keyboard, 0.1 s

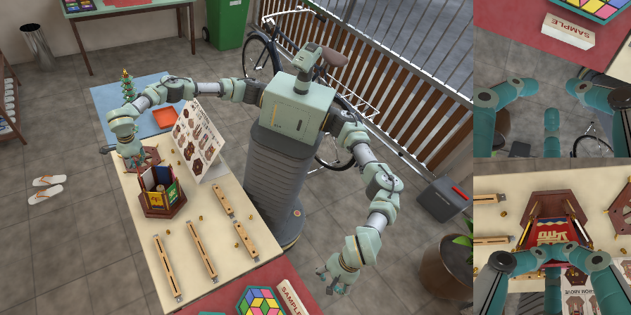R -350 912 726, 1 100 0, 10 0 100, 0, tips 0 -6 145, 6 2 145, -8 6 147. L 373 935 300, 0 100 0, -98 0 19, 34, tips 0 25 147, 22 -13 147, -21 -13 147. Base. Camera 1241, 5 76 65, 100 -7 0

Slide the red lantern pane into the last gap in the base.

R> f5 z31
